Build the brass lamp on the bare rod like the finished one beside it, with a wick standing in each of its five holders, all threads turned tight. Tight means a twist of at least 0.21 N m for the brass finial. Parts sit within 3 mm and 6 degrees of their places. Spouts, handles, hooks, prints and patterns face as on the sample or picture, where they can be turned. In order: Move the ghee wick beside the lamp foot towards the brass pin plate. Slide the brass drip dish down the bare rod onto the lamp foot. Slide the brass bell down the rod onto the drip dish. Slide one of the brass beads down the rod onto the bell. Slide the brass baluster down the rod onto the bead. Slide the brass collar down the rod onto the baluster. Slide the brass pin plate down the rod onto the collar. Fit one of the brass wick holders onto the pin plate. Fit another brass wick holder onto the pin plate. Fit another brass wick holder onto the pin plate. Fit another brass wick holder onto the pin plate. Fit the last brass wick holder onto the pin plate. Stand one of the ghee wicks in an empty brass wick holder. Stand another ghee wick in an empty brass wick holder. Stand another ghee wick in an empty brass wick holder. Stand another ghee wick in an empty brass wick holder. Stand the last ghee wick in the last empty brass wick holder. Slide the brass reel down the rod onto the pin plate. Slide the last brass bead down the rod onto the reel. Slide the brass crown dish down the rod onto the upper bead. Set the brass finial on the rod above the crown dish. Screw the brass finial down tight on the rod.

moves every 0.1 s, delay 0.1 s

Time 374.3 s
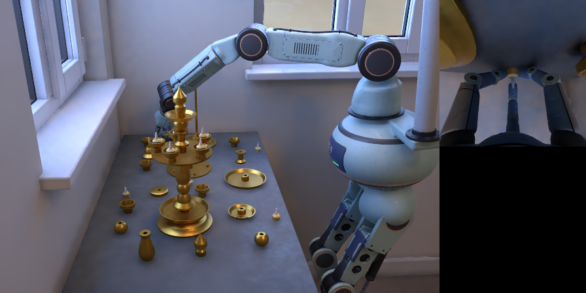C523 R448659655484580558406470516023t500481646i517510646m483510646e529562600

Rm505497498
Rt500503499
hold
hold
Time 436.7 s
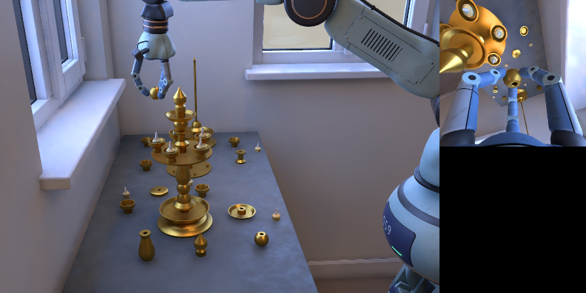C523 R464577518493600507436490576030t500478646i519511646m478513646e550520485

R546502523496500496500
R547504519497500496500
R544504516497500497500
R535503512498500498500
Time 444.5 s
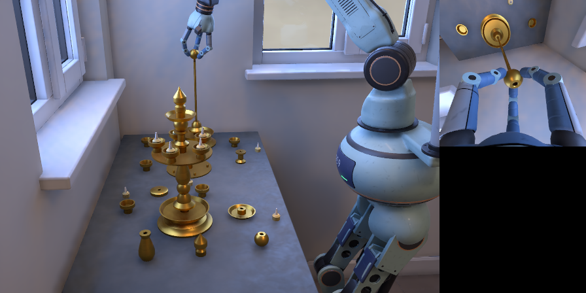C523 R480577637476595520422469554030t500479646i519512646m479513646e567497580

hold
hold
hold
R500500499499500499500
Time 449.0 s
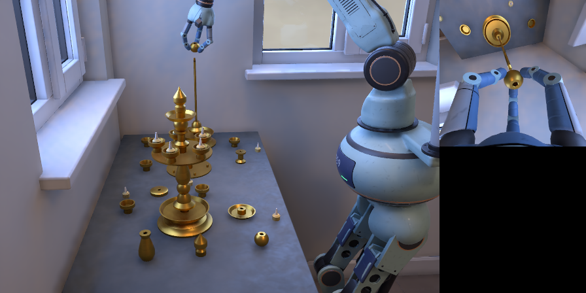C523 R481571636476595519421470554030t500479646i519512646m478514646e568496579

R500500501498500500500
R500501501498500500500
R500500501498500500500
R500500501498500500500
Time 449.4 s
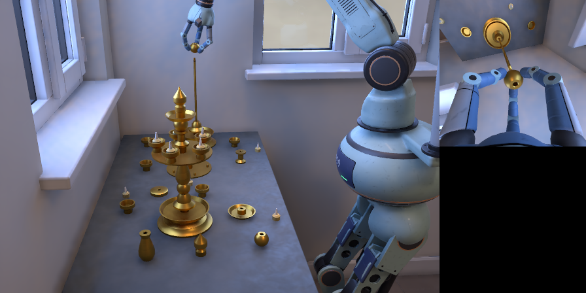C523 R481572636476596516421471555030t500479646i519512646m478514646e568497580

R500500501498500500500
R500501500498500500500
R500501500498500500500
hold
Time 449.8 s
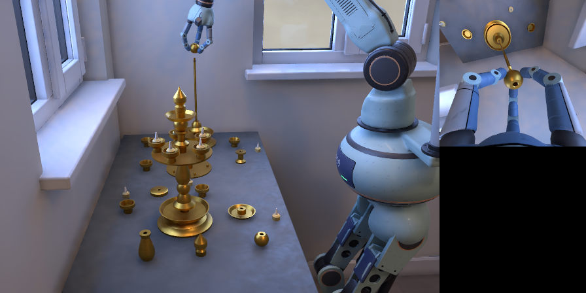C523 R481572636477596513421473556030t500479646i519512646m478514646e567498581

R500500501498500500500
R500500501
R500501501498500500500
R500500500498500500500
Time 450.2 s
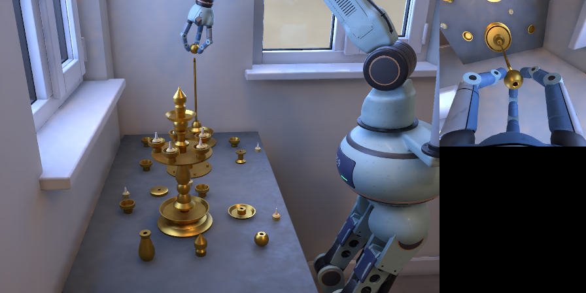C523 R481572637477597511421475556030t500479646i519512646m478514646e567499582

R500500501498500500500
R500500501498500500500
R500501501498500500500
R500501500498500500500
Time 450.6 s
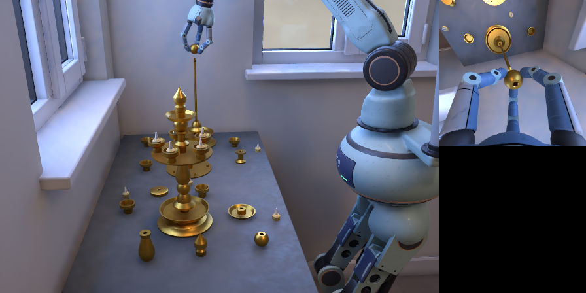C523 R480573637477597507421477557030t500479646i519512646m478514646e566500584

R500500500498500499500
R500500501
R500500501498500500500
R500500501t501507497i485494494m515495495
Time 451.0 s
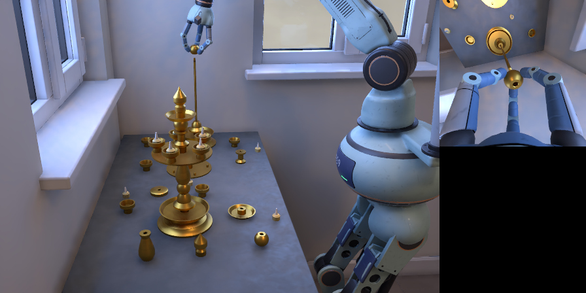C523 R480573637477597504421479558030t500479646i519512646m478514646e565501585

R500501500498500500500
R500501500498500500500
R500501501498500500500
R500500501498500500500
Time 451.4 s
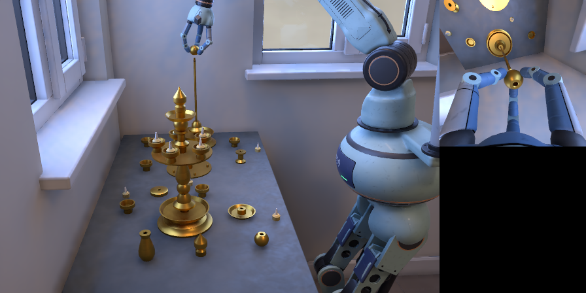C523 R480574637477597502421481558030t500479646i519512647m479514647e565502586

R500500501498500500500
R500501500498500500500
R500503500
R500505500
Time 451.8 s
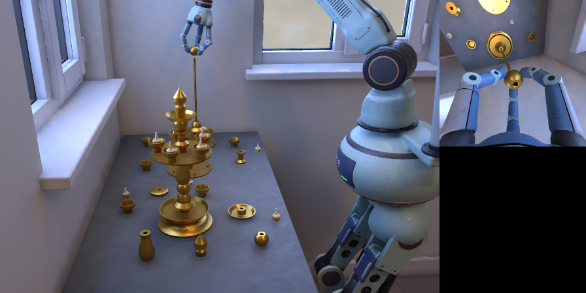C523 R480574637477597499421482559030t500479646i519512647m479514647e564503587

R500505500
R500505500
R501505500
R501506500
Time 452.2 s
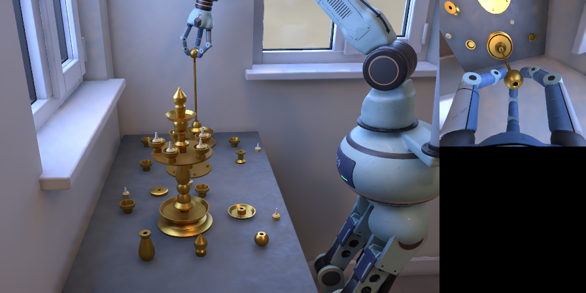C523 R480577637477597499421482559030t500479646i520512647m479514647e564503587

R500506500t501507497i486495494m515495494
R500508500
R500499501
hold
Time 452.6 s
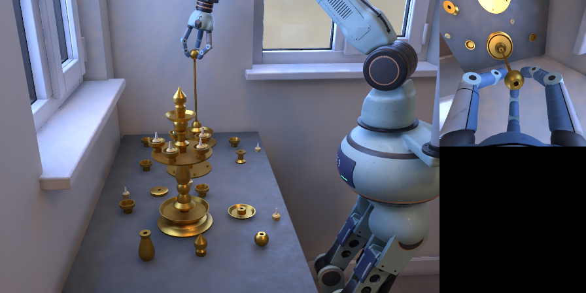C523 R480578637477597499421482559030t500480645i520512647m481515646e564503587

Rt501506498i483495493m513493495
hold
hold
hold
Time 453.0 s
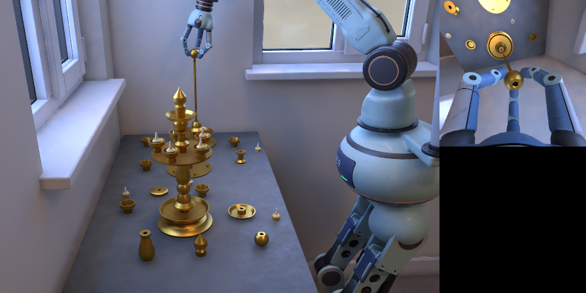C523 R480577638477597499421482559030t500479646i519513647m479514647e564503588

R500495500
R500490500
R500487500
R501488499
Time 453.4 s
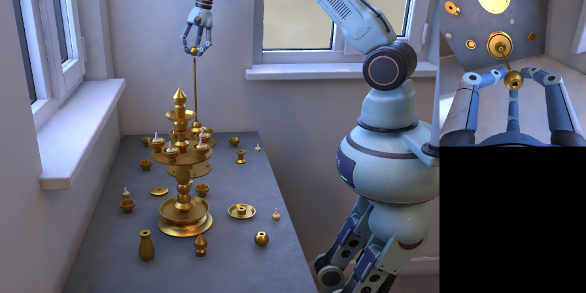C523 R480574638477597499421482559030t500479646i519513646m479514647e564503587

R502491496
R502494493
R502496494t501506497i485493493m514494494
R501499497
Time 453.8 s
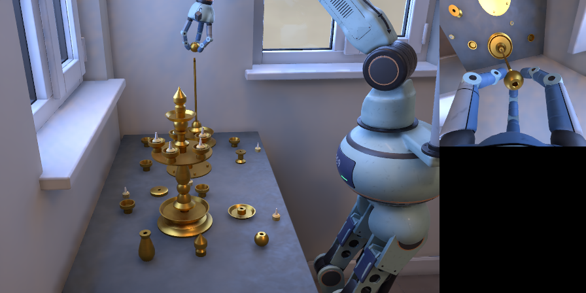C523 R481571635477597499421482559030t500479646i519513646m479514647e565501586

R501500499
hold
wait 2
R500500500499500500500
R499501501498500500500
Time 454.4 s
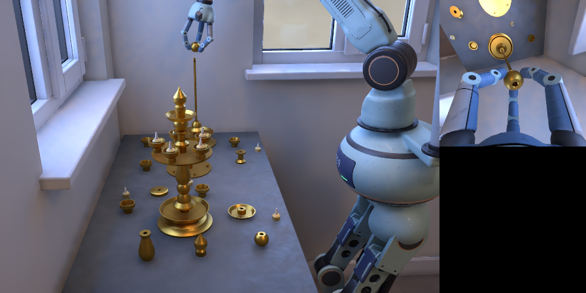C523 R481571635477597499421482559030t500479645i519512646m479514646e566501586

R499502501498500500500
R500502501498500499500
R500501501498501499500
R500501502498501500500
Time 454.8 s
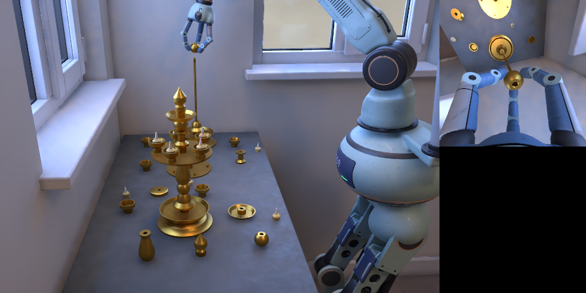C523 R481572636478598496421485559030t500479645i519512646m479514646e564503587

R500501501498500500500
R500501501
R499501501498500500500
R499501501498500500500
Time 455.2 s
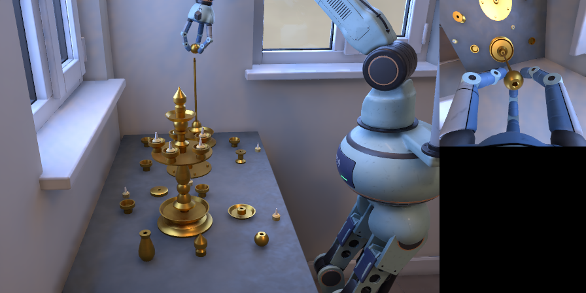C523 R481573636478597494421486560030t500479645i519512646m479514646e564504589

R499502501498500500500
R500501501
R500501501498500500500
R500501501
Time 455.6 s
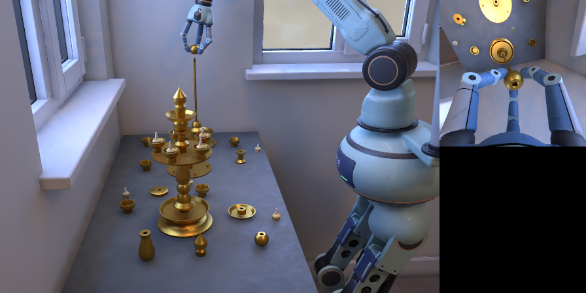C523 R480573636478597491421488560030t500479645i519512646m479514646e563506590

R500502502498500500500
R500501501
R500502501498500499500
R499503501
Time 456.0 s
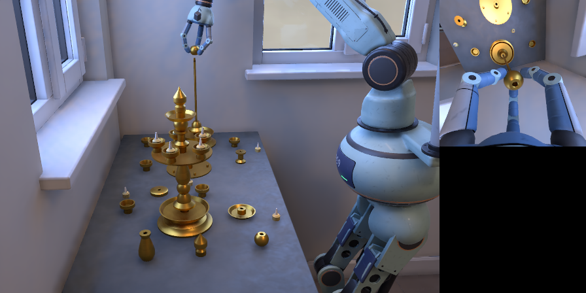C523 R480574637478597489421490561030t500479645i519512646m479514646e562507591

R499504501499500500500
R500504500
R501505500t501506498i485493493m515495493
R500505500
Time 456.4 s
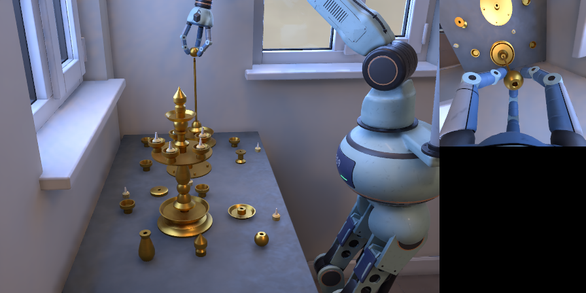C523 R480576637479597487421491561030t500479645i519512646m479514646e562508592

R500505500
R500505500
R501505500t501507498i486495494m513495495
R500507500
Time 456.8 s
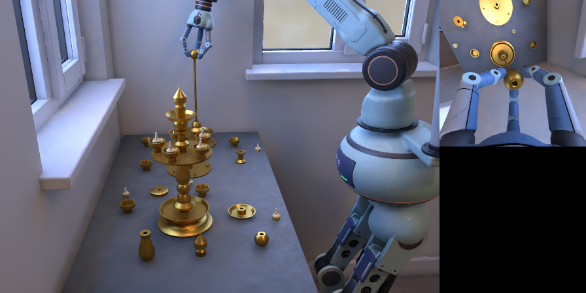C523 R480578637479597487421491561029t500479646i520511646m480514645e561508592

R500508501
R500506501t501508496i486493493m508493496
Rt501509496i490493495m506493497
Rt501509496m505492497
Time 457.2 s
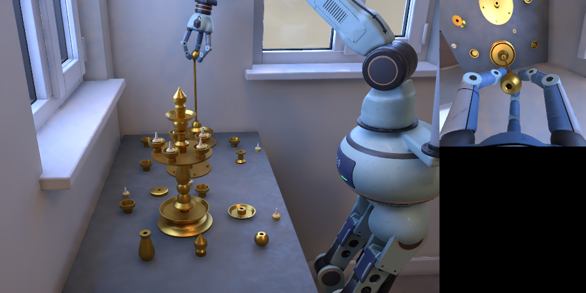C523 R480581637479597487421491561020t500480646i511510643m486514644e561509593

Rt501505499i499497500m504494498
R501500499t500504499i500498500m506493497
Ri499498500m507493497
Rt500503500i498498500m507493497
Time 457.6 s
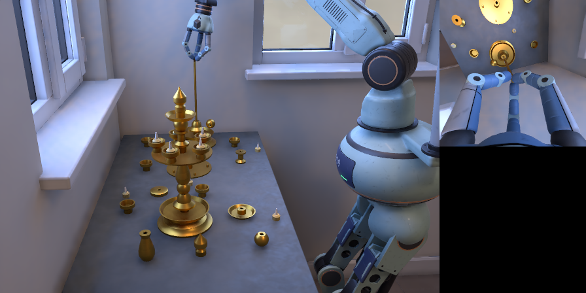C523 R480581638479597487421491561006t500490642i506504640m488510643e561509593

Rt500502500
Rt500502500i497498499m507493496
R500500499t500503499i496497499m508492496
hold
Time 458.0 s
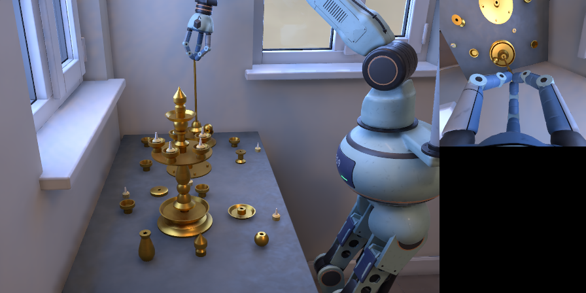C523 R480581638479597487421491561004t500491643i505504641m489509644e561509593

Rt500503499
Ri496498498
hold
Rt500498501i501501501m503497499
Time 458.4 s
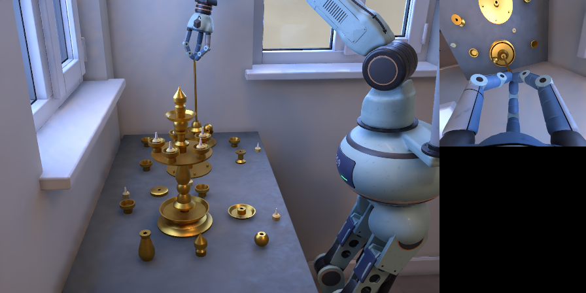C523 R480580638479597487421491561003t500491643i505503642m489508644e561509593

Rt500495502i505503502m499499500
Ri505503503
Rt500501500i500500501m504496498
Rt500506497i493496496m509493495
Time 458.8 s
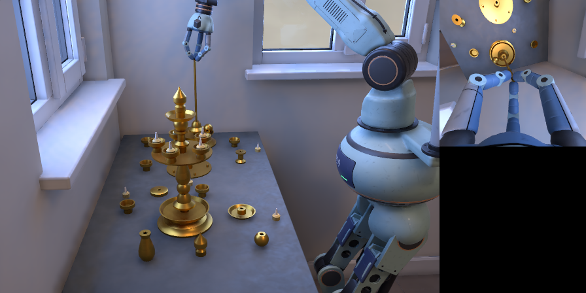C523 R480581638479597487421491561009t500488645i509505644m487509645e561509593

Rt500507497i492495495m510492495
Rt500505498i493496496m510492495
Rt500502500i496498498m507494497
Rt500497502i500501501m503497499
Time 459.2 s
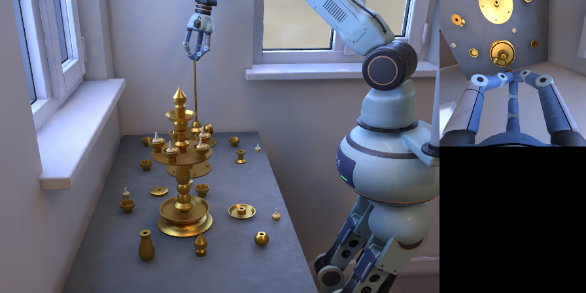C523 R480581638479597487421491561002t500493642i506503643m489508645e561509593

R500500499t500501500i495499498m508494496
Rt500503498i493497496m510493494
Rt500505498i492496496m511492494
hold
Rt500502499i495498497m508495496
Rt500501499i499499499m502499499
Rt500498500i501501500m499501500
Rt500496500i503503500m497502500
Rt500492500i506504500m495502499
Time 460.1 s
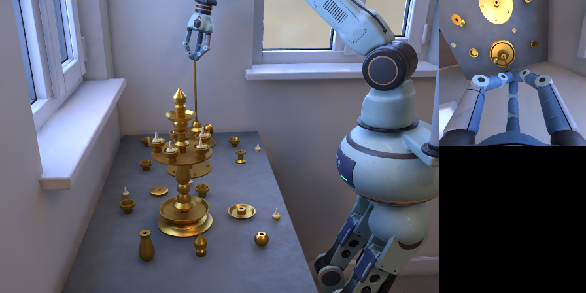C523 R480580638479597487421491561004t500492643i507503643m487509645e561509593

Rt500481502i518511502m484508500
Rt500482503i517510503m484508501
Rt500487502m491504501
Rt500494501m498501501
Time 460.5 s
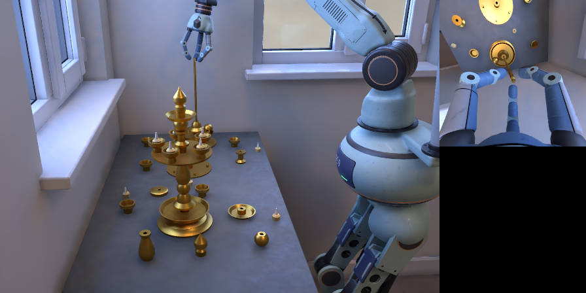C523 R480581637479597487421491561035t500476645i521512645m475515646e561509593

Rt500497501
Ri501501501
hold
Ri501501500
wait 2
R506492501501498500500
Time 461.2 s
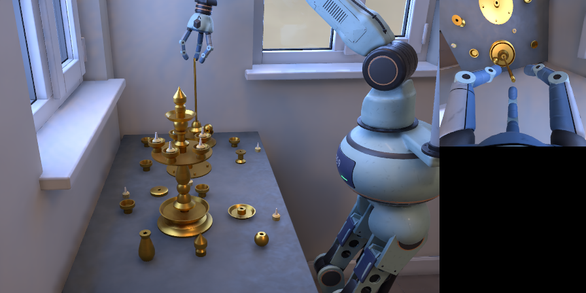C523 R480581638479597487421491561046t500469647i527515646m473516646e561509593

R514485501501495501500
R527487499502491501500
R537497497503488501500
R539512496504486501500
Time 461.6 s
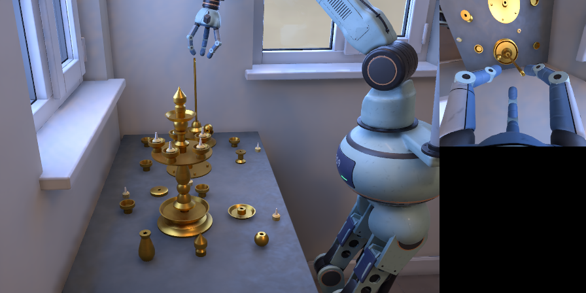C523 R489576637479597487416488552046t500469647i527516646m473516646e566503591

R535526495504484501500
R523536496504482501500
R512541497504482501500
R504544499504482501500
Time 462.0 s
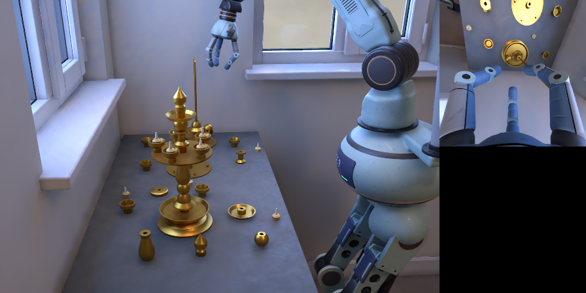C523 R502591636479597488405483526046t500469647i527516646m473516646e573497588

R498543502504482501500
R494543504504482500500
R492543506504483500500
R490544509503482500500
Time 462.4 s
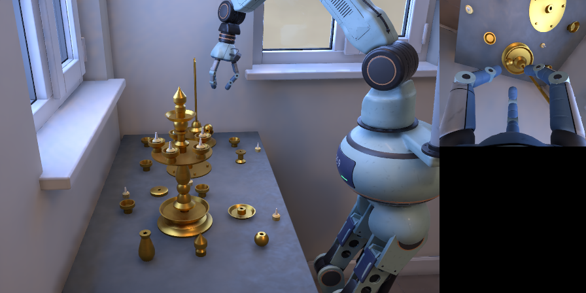C523 R500610637482598489402481498046t500469647i527516646m473516646e566505593

R489544510503482501500
R487547510503483501500
R486547510503485501500
R488539508503488501500
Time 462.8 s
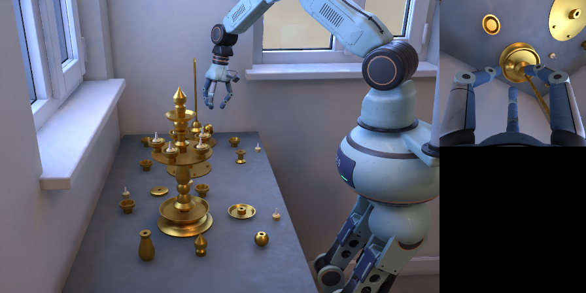C523 R495628641484598488405481475046t500469647i527516646m473516646e559515599

R492529504502492500500
R496516501501496500500
R498506501
R499501501
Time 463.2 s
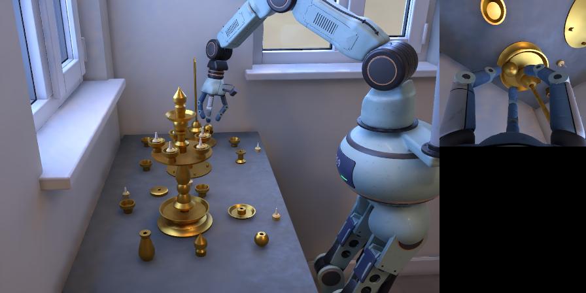C523 R492638643485598489408482465046t500469647i527516646m473516646e554526603

hold
hold
hold
R500506501
R499513501
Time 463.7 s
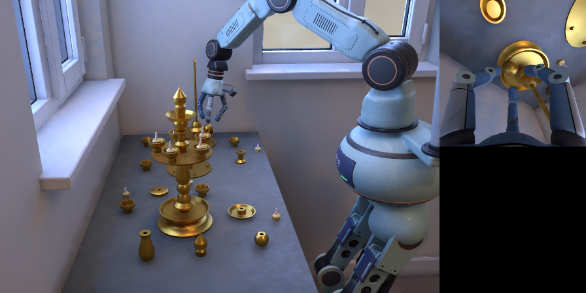C523 R492639643485598489408482465046t500469647i527516646m473516646e554526603

R499517501
R498515501
R498512500
R499509499
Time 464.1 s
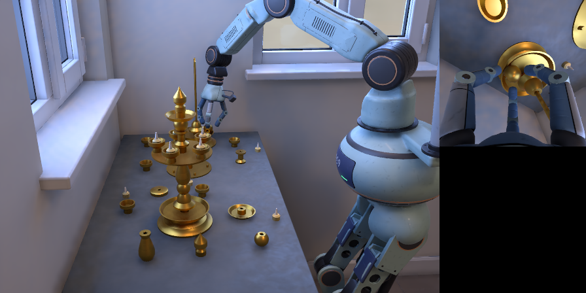C523 R491645644485598489408482465046t500469647i527516646m473516646e552532605

R499505499
R500502500
hold
Rt500505500i496498500m504497500
hold
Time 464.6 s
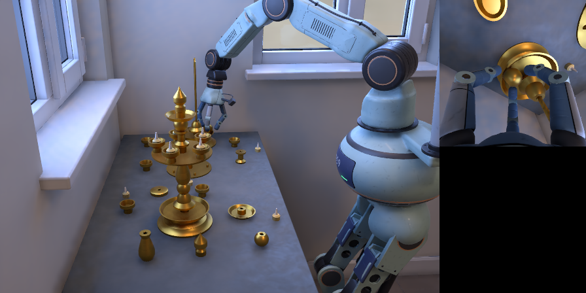C523 R491647643485598489408482465046t500469647i527515646m473516646e552533605

Rt500505500i496498500m504498500
Rt500505500i496498500m504498500
Rt500505500i496498500m504498500
Rt500505500i496498500m502499500
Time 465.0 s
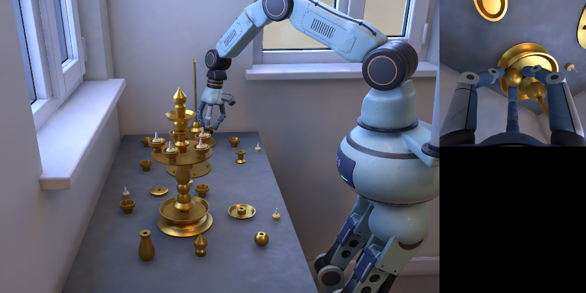C523 R491647643485598489408482465034t500476647i522513646m478513647e552533605

Rt500501500i500499500
Rt500506497i493496497m508495496
Rt500512494i486491493m516490492
Rt500516493i481489490m520488490
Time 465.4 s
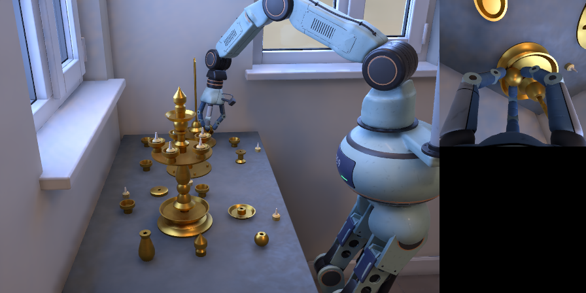C523 R491647643485598489408482465030t500479646i520512646m479512646e552533605

hold
hold
R500499500t500514494
R500497500500501500500t500509496i487493494m513492494
R503490498501502499500
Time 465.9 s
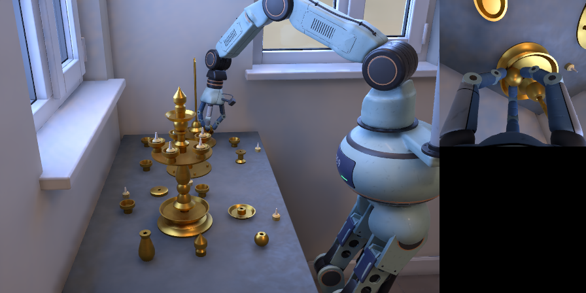C523 R491647643485598489408482465029t500479646i520511646m480512646e552533605

R507482495501503497500
R515475487502506495500t500510495m514492493
R522474478504509492500t500512494i484492492m516491492
R525476471505510491500t500513494i483491491m518490491
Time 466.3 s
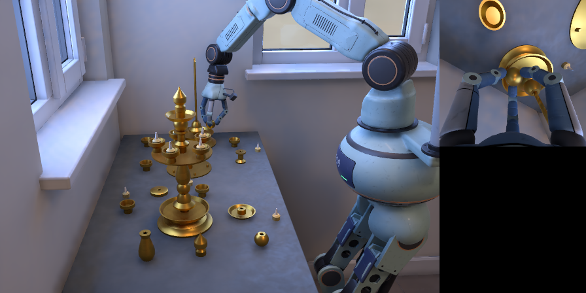C523 R495641641488599491406486470029t500479646i520511646m479512646e554525601

R526481466505512490500t500514494i482490490m519489490
R525486463506513489500
R521490463507512489500
R517493462507512490500
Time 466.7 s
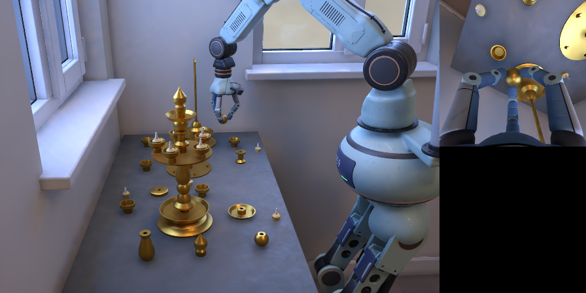C523 R506633627502600500401502486028t500479646i520511646m479512646e557511589

R514495461507513490500
R511498460508513490500
R508500460508512491500
R506503460508512492500
